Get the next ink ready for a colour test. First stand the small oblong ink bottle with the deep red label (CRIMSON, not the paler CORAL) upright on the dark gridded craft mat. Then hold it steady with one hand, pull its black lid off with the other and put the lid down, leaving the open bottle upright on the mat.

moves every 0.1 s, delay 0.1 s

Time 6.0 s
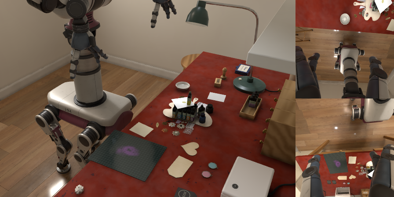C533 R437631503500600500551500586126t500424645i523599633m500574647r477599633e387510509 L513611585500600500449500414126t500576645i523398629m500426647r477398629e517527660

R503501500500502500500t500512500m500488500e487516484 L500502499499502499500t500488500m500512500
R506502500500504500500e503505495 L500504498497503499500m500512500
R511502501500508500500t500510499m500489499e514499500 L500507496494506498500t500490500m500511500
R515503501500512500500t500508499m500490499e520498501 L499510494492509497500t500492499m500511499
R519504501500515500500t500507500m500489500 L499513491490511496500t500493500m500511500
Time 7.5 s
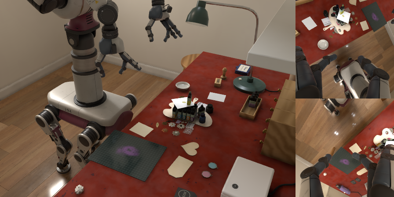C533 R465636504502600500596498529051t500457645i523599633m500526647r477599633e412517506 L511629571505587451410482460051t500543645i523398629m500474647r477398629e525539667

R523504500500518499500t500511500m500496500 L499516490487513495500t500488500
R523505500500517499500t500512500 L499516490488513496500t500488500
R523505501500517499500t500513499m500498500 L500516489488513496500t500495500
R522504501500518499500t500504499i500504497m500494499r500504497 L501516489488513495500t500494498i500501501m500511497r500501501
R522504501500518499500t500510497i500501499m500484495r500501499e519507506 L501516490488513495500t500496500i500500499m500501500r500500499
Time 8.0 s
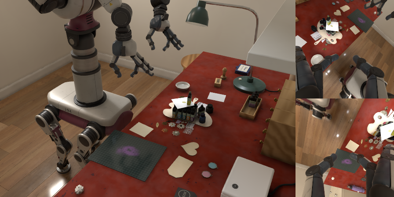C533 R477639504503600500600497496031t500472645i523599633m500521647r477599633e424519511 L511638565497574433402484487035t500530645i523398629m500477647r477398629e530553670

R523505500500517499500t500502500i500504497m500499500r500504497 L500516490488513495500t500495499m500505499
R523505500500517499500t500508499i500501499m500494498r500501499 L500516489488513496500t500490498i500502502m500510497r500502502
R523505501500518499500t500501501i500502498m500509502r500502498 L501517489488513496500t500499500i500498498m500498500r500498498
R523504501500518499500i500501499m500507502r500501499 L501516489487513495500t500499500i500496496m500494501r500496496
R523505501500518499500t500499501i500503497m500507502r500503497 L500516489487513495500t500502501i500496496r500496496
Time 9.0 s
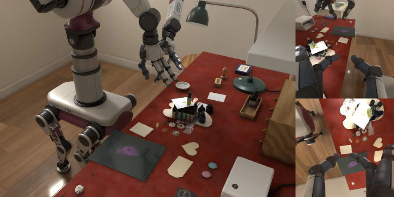C533 R502644505503600497576496435026t500477645i523600631m500521647r477600631e445529521 L510654554470544415407505535029t500525645i523402633m500477646r477402633e534584670

R523505500499518499500 Li500497498r500497498
R523504501499517499500 L500501500499500500500
R523505501499517499500 L500500500i500496496r500496496
R523505501500518500500 Li500497497r500497497
R524505500500518499500e513519504
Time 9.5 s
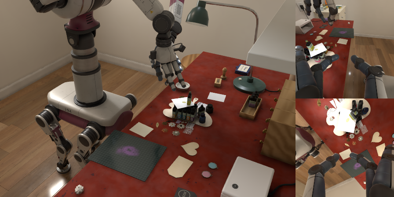C533 R515646505502600495550494414026t500477645i523600631m500521647r477600631e455536528 L510654553468542415408507538029t500525645i523400631m500477646r477400631e534586669

R523505500499517499500e512519504
R523504501499517499500
R523504502499517500500
R521504501499516500500
R517504501500513499500
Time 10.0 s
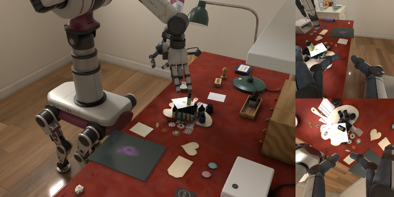C533 R527649506500600493519494402026t500477645i523600631m500521647r477600631e462548531 L510654553468542415408507538029t500525645i523398629m500477646r477398629e534587669

R512503500500509499500
R508502500499506499500
R504501500499503500500
R501500500500501500500
hold
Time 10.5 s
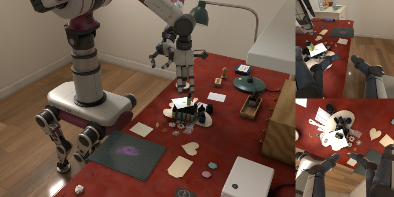C533 R532650506500600493506493400026t500477645i523600631m500521647r477600631e465555533 L510654553468542415408507538029t500525645i523398629m500477646r477398629e534587669

hold
R500499500
L500499500
R500499500e500499499 Le501499500
R500499500e500498499 L500499500e503500500
Re500498500 Le504502501
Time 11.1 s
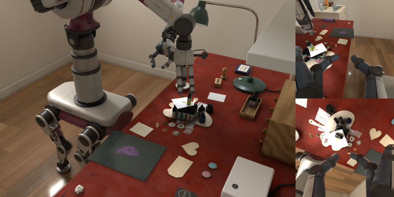C533 R532649506500600493506493400026t500477645i523600631m500521647r477600631e465554533 L510654553468542415408507538029t500525645i523398629m500477646r477398629e534586669

R500499500e500498500 L501499500e505503502
Re500497500 Le506504503
Re500498500 L500498500e507505503
R500498499500500500500e500498500 Le507505503
Re500498500 Le508506502
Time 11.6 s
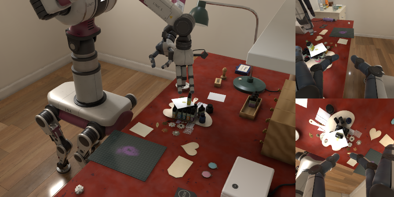C533 R532649506501600493506493400026t500477645i523600631m500521647r477600631e465554533 L510654553469542415408507538029t500525645i523398629m500477646r477398629e537588670

Re500499499 Le509507502
Re500500499 Le510507502
Re500500499 Le510507502
Re500500499 Le510508502
R500499500e500501499 Le510508502
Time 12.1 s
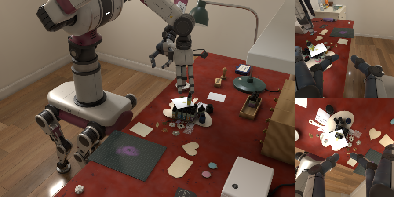C533 R532649506501600493506493400026t500477645i523600631m500521647r477600631e465553533 L510654553468542415408507538029t500525645i523398629m500477646r477398629e542592672

Re500502499 Le509507501
R501501500e500503499 L500501499e509507500
R500500500e499503499 Le508506500
Re500503499 Le507506500
R500501500e500503499 L500501500e505505500
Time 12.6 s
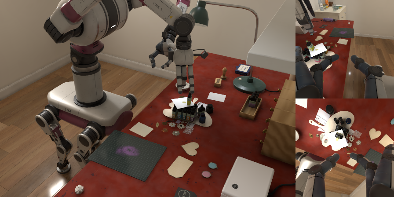C533 R532649506501600493506493400026t500477645i523600631m500521647r477600631e465554533 L510654553469542415408507538029t500525645i523398629m500477646r477398629e547596672

Re501503499 Le504504500
R500502500
hold
hold
hold
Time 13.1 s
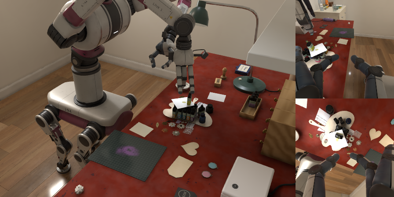C533 R532649506501600493506493400026t500477645i523600631m500521647r477600631e464554532 L510654553468542415408507538029t500525645i523398629m500477646r477398629e549597672

hold
hold
R500500500
R502500500
R508502500
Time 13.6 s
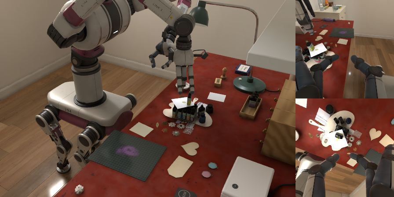C533 R532650506501600493506493400026t500477645i523600631m500521647r477600631e465554532 L510654553468542415408507538029t500525645i523398629m500477646r477398629e549597672

R516504500
R524505501
R530508501
R533513501
R531519501
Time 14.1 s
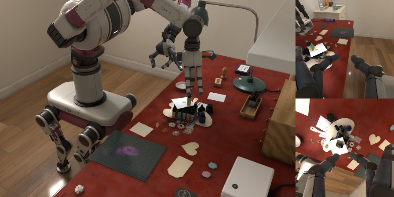C533 R541651506500600493506493400026t500477645i523600631m500521647r477600631e471562532 L510654553468542415408507538029t500525645i523398629m500477646r477398629e549597672

R525525501
R518527501
R513526500
R509522499
R506517500
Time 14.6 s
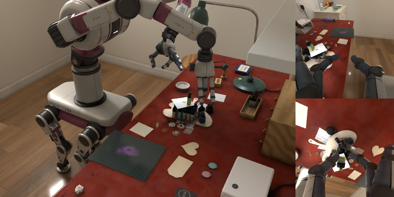C533 R554664506500600493506493400026t500477645i523600631m500521647r477600631e481579530 L510654553468542415408507538029t500525645i523398629m500477646r477398629e549597672

R504510501
hold
R500501500
hold
hold
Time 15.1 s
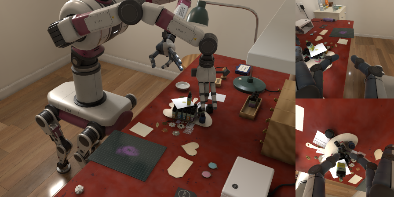C533 R555668506500600493506493400026t500477645i523600631m500521647r477600631e483583530 L510654553468542415408507538029t500525645i523398629m500477646r477398629e549597672

R500504500
R501509501500501500500t500501500i500502498m500499500r500502498
R501514501t500504499i500501499m500494498r500501499
R501516501t500501500i500502498m500499500r500502498
R500515501t500504499i500502498m500495499r500502498
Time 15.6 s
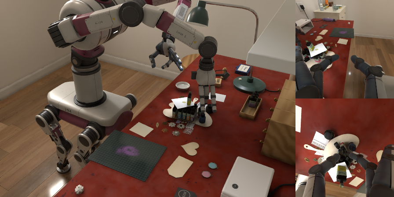C533 R556673507500600493506493400022t500479645i523600632m500518646r477600632e484585530 L510654553468542415408507538029t500525645i523398629m500477646r477398629e549597672

R500512500t500500501i500504496m500502501r500504496
R500508500
R500506500i500504496r500504496
Rt500499500
hold
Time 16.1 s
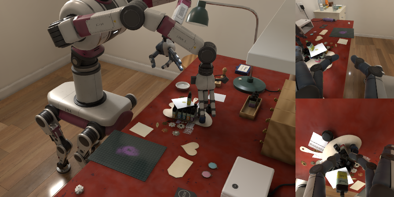C533 R556678507500600493506493400022t500479645i523599632m500519647r477599632e485588530 L510654553468542415408507538029t500525645i523398629m500477646r477398629e549597672

Rt500506499i500503497m500496500r500503497
Rm500495500
Rm500495500
Rt500505500m500495500
Rt500504500m500495500
Rt500499500m500499500
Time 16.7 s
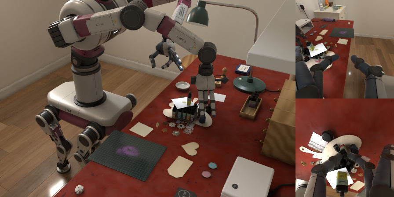C533 R556678507501600493506493400011t500485645i523599633m500514647r477599633e485588530 L510654553468542415408507538029t500525645i523398629m500477646r477398629e549597672

Rt500507497i500502498m500488495r500502498
Rt500514494i500499501m500478489r500499501
Rt500517492i500496503m500475487r500496503
R500497500t500515493i500495504m500479489r500495504
R500491500i500494504m500479490r500494504
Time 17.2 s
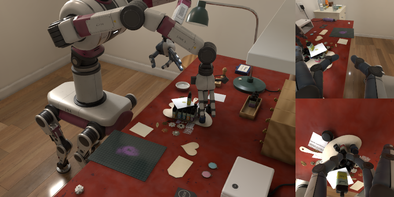C533 R556678507500600493506493400006t500487644i523596635m500510646r477596635e485588530 L510654553468542415408507538029t500525645i523398629m500477646r477398629e549597672

R500480500t500514494i500494504r500494504
R500470500
R500461500i500494504m500480490r500494504
R500459500
R500466500t500513494i500495503r500495503
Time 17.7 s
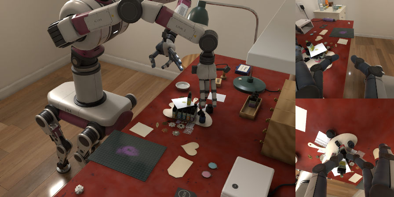C533 R556663507501600493506493400006t500487644i523588640m500511646r477588640e483582531 L510654553468542415408507538029t500525645i523398629m500477646r477398629e549597672

R500476500
R500487500
hold
Ri500498501r500498501
hold
R499500500
R493500496
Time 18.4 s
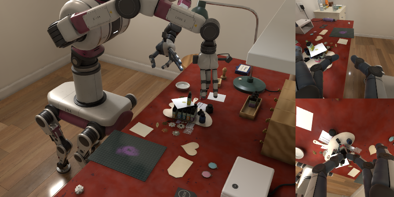C533 R556654507501600493506493400006t500487644i523583643m500511646r477583643e481578531 L510654553468542415408507538029t500525645i523398629m500477646r477398629e549597672

R486500491
R475499484500499500500
R464500478500498501500e479471488
R458500475500498501500e473470484
R456500473500498500500
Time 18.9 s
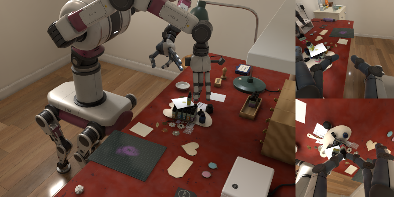C533 R545654500500600493507493400006t500487644i523582644m500511646r477582644e475568528 L510654553468542415408507538029t500525645i523398629m500477646r477398629e549597672

R455499474500498500500
R453501476500498501500
R453505478500498501500
R452506479500498501500
R451505481500498501500
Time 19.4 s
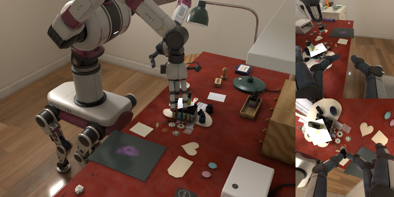C533 R521655487501600493511493401006t500487644i523582644m500511646r477582644e460555520 L510654553468542415408507538029t500525645i523398629m500477646r477398629e549597672

R453506482500498501500
R458509486500498501500e482490495
R463511489500498501500e504493521
R465511490e515496531
R461513489499499500500e510499519
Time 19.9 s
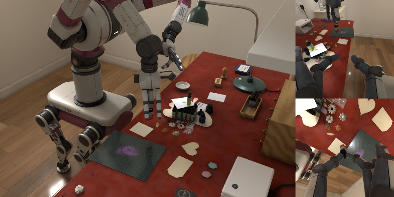C533 R497660479501600494515494401006t500487644i523582644m500511646r477582644e450548519 L510654553468542415408507538029t500525645i523398629m500477646r477398629e549597672

R457519488500498500500e501500502
R458522488500498500500e496502489
R464522490
R471522492500499501500
R479522493
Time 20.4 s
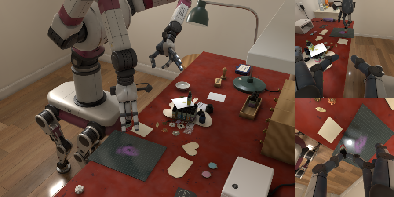C533 R476670473501600493517493402006t500487644i523582644m500511646r477582644e450548518 L510654553468542415408507538029t500525645i523398629m500477646r477398629e549597672

R488518495
R494513498
R498508500 L500500500
R500504500t500508497m500487495
Rt500502499m500497499
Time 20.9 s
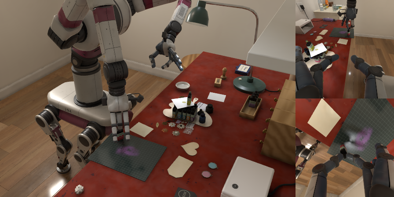C533 R470678471501600493518493402006t500487644i523582644m500511646r477582644e450552511 L510654553468542415408507538029t500525645i523398629m500477646r477398629e549597672

Rt500499500m500501500
R500501500t500498500m500502500
R500501500t500496500m500503500
Rt500495500i500503499m500505500r500503499
Rt500494500i500511493m500506500r500511493
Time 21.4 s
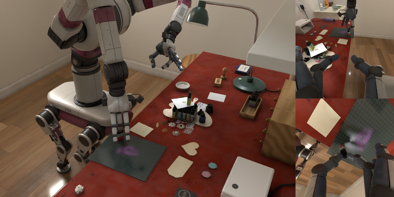C533 R470679470501600493518493402011t500485644i523582644m500514646r477582644e450552511 L510654553468542415408507538029t500525645i523398629m500477646r477398629e549598672

Rt500496501i500515490m500504500r500515490
hold
Ri500509493r500509493
R500500500500499499500t500494500i500504497m500506500r500504497
R499500500501498496500t500494500i500504497r500504497
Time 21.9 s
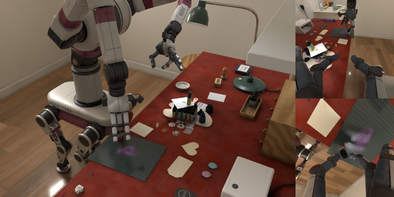C533 R470679470501600493518493402021t500479645i523596635m500518646r477596635e450552511 L510654553468542415408507538029t500525645i523398629m500477646r477398629e549597672

R499501499503496493500i500506494m500506500r500506494
R499501499504494490500i500504497r500504497
R498501500505493487500i500504496r500504496e466500474
R497501500506492486500i500504496r500504496e477502482
R498502499506492486500i500503497r500503497e485505485
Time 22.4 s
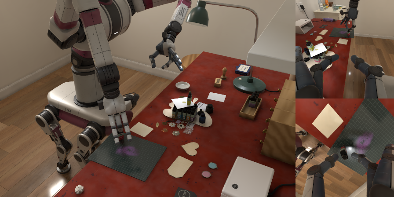C533 R469679471516599500525496403033t500474645i523600632m500525647r477600632e437551501 L510654553468542415408507538029t500525645i523398629m500477646r477398629e549597672

R499504498506492486500e484508482
R499505497505492485500e477511477
R498507498505492485500e470515472
R498510499505492486500e464520469
R498512499505492486500e464526469
